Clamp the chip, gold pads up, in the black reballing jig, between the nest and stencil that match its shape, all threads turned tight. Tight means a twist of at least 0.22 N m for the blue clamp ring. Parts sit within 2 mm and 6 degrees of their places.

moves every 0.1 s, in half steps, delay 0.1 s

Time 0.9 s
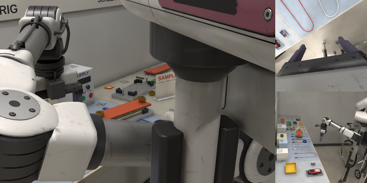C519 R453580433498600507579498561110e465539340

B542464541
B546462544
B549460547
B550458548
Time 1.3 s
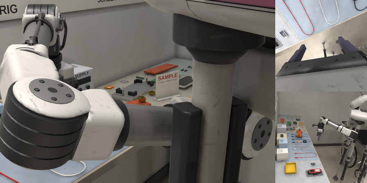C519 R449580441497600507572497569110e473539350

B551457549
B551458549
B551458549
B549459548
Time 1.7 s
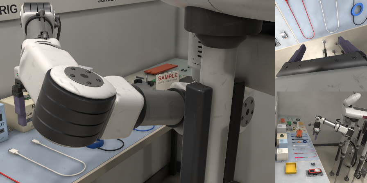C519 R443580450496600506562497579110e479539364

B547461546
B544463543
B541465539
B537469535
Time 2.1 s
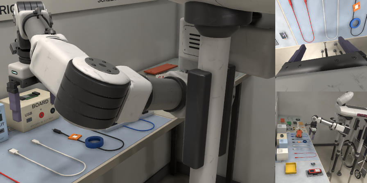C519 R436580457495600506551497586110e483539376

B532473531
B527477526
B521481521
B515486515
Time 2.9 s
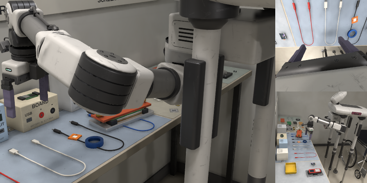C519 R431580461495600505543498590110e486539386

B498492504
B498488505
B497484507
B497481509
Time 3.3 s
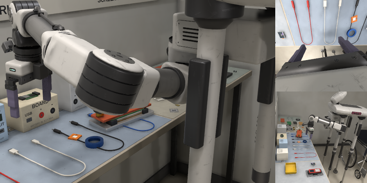C519 R434580462495600505542498591110e490539387

B496478511
B496476512
B495473514
B495470515
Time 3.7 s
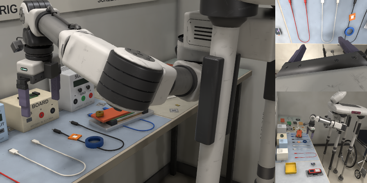C519 R442580463495600505538497593110e499539390

B494467516
B494465517
B493463518
B493461519
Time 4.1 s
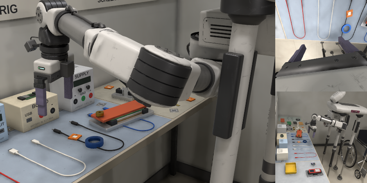C519 R452580465494600505533497594110e512539395

B492459520
B492457521
B492456522
B493455523
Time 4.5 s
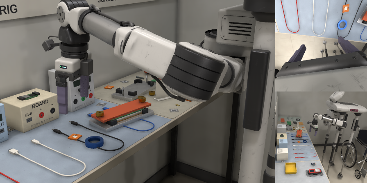C519 R462580468494600504528497596110e528539402

B492454523
B492453523
B491452523
B492452524
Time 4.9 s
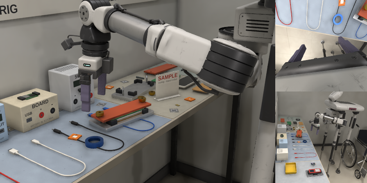C519 R475580472494600504522497598110e544539411

B492452524
B492452524
B491453523
B492454523
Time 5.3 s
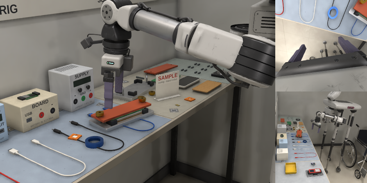C519 R489580478493600503514498599110e561539421

B492455522
B492456522
B492457521
B493459520
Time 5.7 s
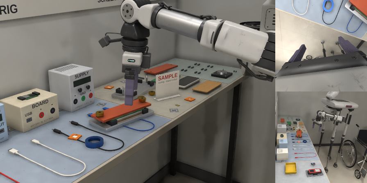C519 R498580483493600503509498600110e576539431

B493461519
B494463518
B494465517
B494468516
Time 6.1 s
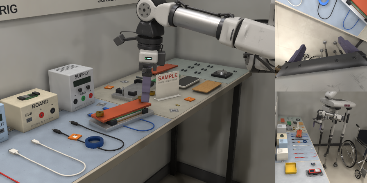C519 R508580489493600503503498600110e587539441

B494470515
B495473513
B496476512
B496479510
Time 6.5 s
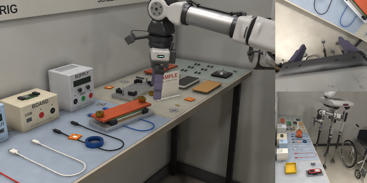C519 R515580493493600502499498600110e596539448

B497482509
B497486507
B498489506
B498492504
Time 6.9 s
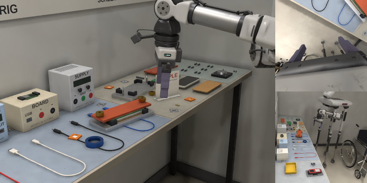C519 R518580495493600502497498600110e600539452

B499495502
hold
hold
hold
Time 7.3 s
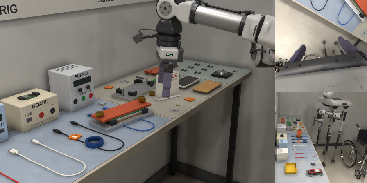C519 R518580495493600502497498600110e601539453

hold
R490504525500502503497
R479510555501506508492
R467516586498508516500e454498507
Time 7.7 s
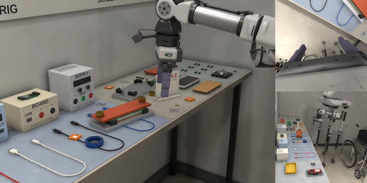C519 R516581501491600503499497600105e598540453

R459518606496510525493e447490512
R456518616492510532500e439488516
R455518618491510537495e434488519
R457518619495510539500e429488525
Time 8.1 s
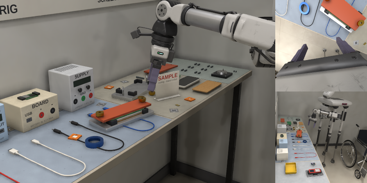C519 R508585523470596499505503600093e586537457

R457520619497512539495e424492529
R455520620501514537500e418500532
R454520622508514535494e415510537
R454520622512514533500
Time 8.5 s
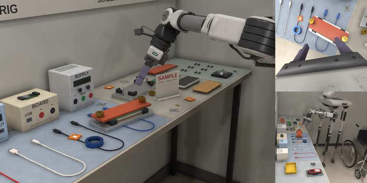C519 R498589551445583505514503599082e569537464

R455520620515516532495
R455520620514516524500
R455522620514516514495
R454522619511514506500
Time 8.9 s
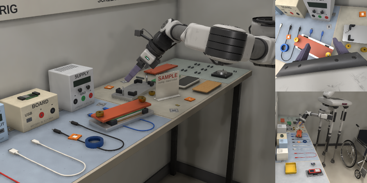C519 R491593573435574518523497597072e550543475

R452522618509514505495
R452520618508514503500
R454522616507514501495e434520586
R454522616502514497500e438516594
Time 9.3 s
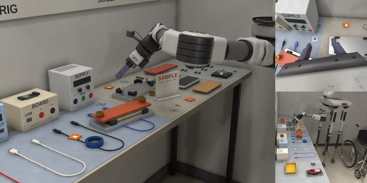C519 R482598598437572528533492594062e535549492

R454520616501512493495e442514605
R455520615494510488500
R454520612490508487496
R455524608487508490500
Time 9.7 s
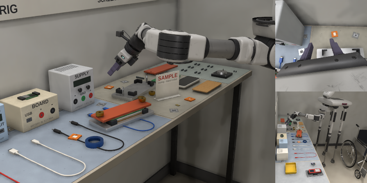C519 R473602622445578530539492592053e524551515

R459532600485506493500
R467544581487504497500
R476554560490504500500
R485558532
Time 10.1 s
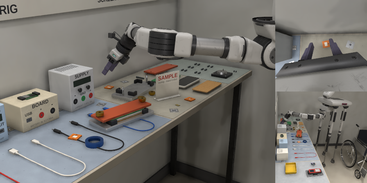C519 R467611639448582525543499590053e520555537

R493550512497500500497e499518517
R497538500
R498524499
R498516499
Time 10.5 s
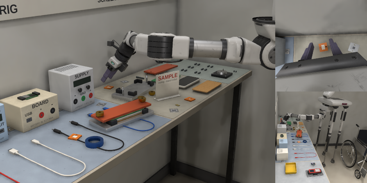C519 R466619641448582524543501590050e520558540

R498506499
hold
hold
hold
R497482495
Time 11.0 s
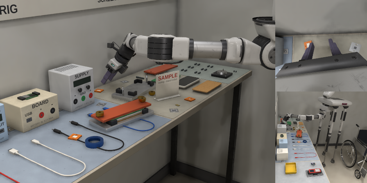C519 R466620641448582524543500590050e520559540

R490468487
R475476464500496500500
R461498446501494498500
R466520453
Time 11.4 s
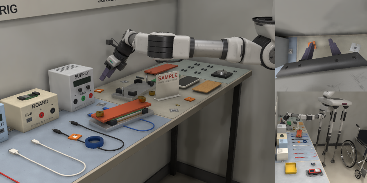C519 R462616636448582523541501591050e520557535

R481534475500498500500
R495534493
R498524499e499506504
R500512500
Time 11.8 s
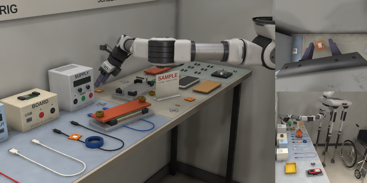C519 R458622631448582523540500592050e520560533

R500504500
R500500500
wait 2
R495502493500498500500
R489506488502498501497
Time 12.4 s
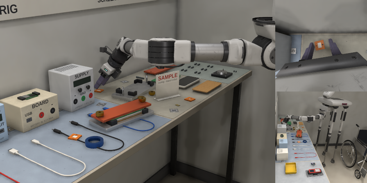C519 R458623631447582523540500592050e520560533

R489508488
R494508495500498500500
R498510499
R500514500500500500497
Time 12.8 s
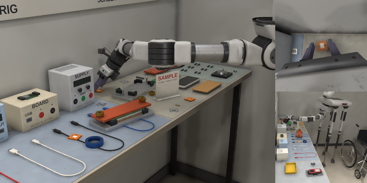C519 R457625629447582522538500592047e520562532

R500514500
R498510499500500500497
R500504500
hold
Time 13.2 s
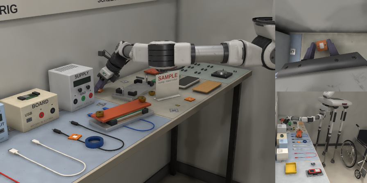C519 R457627629447582522539500592041e520563532

R500500500500500500497
hold
R500500500500500500497
hold
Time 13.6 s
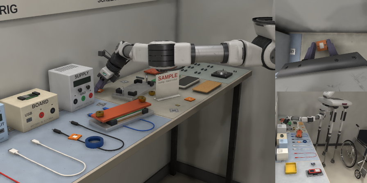C519 R457627629447582523539500592034e520563532

R500500500500500500497
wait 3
R500480500
R502458501
R509430502503500502500
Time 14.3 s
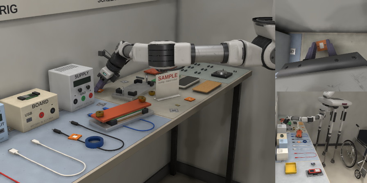C519 R456624629447582522539500592033e520561532

R522418507505502504500e505454481
R548424517509504507500
R576442533514508508500
R600470541519510508500
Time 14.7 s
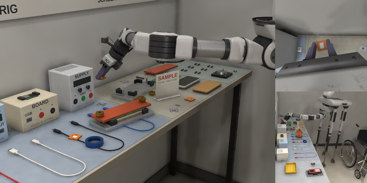C519 R464609632444578528541496591033e521554528

R614488547523512506500
R621500547523512500500
R622502549518514497500e499518502
R621502550513512493500e496514518
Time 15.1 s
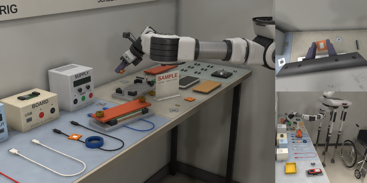C519 R487606641445571544548484586033e521557524

R623504551510512490500e495512529
R623504551507512491500
R622502549506512489500
R622500549507512488500
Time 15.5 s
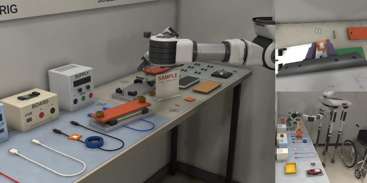C519 R513606651454571553554475581033e520560532

R622502549507512488500
R623502551507512488500
R623502551507512488500
R624502550507512485500e504512572
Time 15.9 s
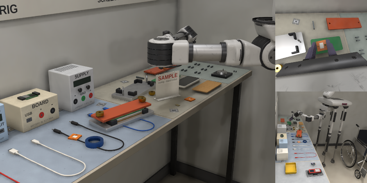C519 R538606660464572560558466574033e520564545

R624502550506512487500e507510577
R621500550502510488500
R619498549496508492500
R618500548484504500500
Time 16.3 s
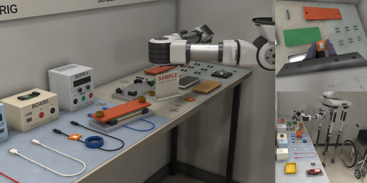C519 R567606671476574563560460569033e523565564

R615498548474498510500
R614498547467494519500
R610498544466492524500
R607502542470492525500
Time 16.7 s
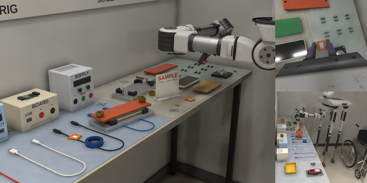C519 R587607679468581548561479576033e540557596

R599506540477494523500e617478616
R578518531485498516500e593488579
R551526520494500508500e561502546
R524530509e523518519
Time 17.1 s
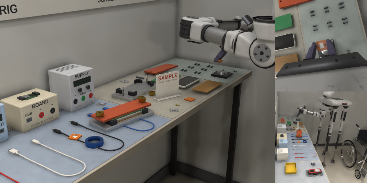C519 R605609686454582534560500580033e559555614

R508522503e509512507
R502514501e502504501
R500508500e500504500
hold
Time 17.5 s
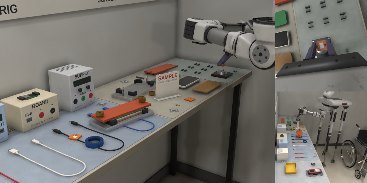C519 R607613687454582534560500580033e560556615

hold
hold
hold
hold
R501502496
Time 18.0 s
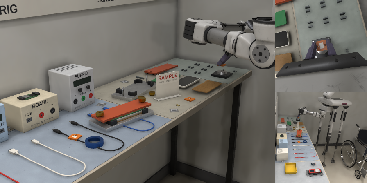C519 R607613687454582535560500580033e560557615

R503504492
R503506490
R503506490
R503508492
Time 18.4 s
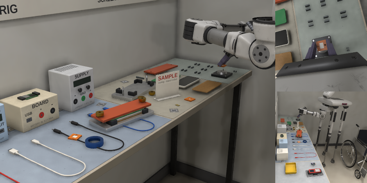C519 R608614685454582535560500580033e559557615

R502510497
R500512500
R500512500
R500512500
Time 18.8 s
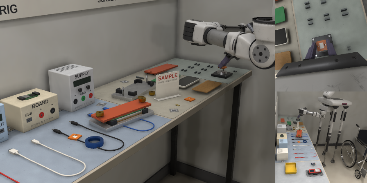C519 R608617685455582535560500580033e559558615

R500512500
R499512502
R500512500
R500512500
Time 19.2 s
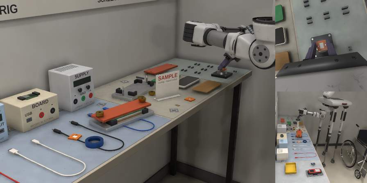C519 R608619685454582535560500580033e559560615

R500512500
R500510500
R500508500
R500508500
